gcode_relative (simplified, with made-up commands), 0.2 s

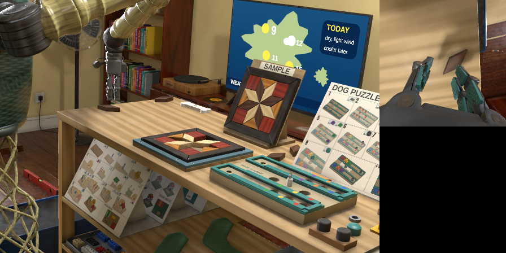R 642 70 975, 0 -1 -100, 61 79 -1, 54. Base. Camera -739 -1576 1486, 72 64 -28, 68 -73 7

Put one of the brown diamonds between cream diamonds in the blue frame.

G91 G1 X4.0 Y24.3 Z-6.4 A0.0 B-0.1 C-1.0 S53.7
